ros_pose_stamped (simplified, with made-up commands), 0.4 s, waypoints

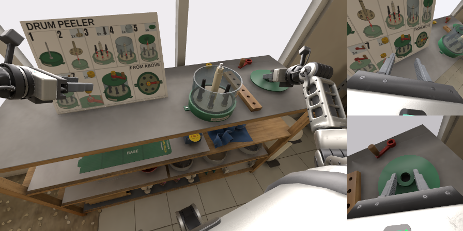R 466 -657 28, 74 -30 -59, -38 -93 0, 44. L 533 83 156, 52 -63 -57, -77 -64 0, 52. Base. Head -23 49. Camera 112 -30 416, 60 -25 -76, -39 -92 0
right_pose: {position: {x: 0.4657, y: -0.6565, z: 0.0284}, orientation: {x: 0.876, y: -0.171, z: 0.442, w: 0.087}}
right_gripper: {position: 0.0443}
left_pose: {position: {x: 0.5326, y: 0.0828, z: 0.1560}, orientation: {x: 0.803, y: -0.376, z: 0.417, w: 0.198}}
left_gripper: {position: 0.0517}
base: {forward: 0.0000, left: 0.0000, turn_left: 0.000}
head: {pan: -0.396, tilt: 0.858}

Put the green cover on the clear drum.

right_pose: {position: {x: 0.4689, y: -0.6485, z: 0.0629}, orientation: {x: 0.879, y: -0.154, z: 0.445, w: 0.079}}
right_gripper: {position: 0.0344}
base: {forward: 0.0000, left: -0.0001, turn_left: 0.000}
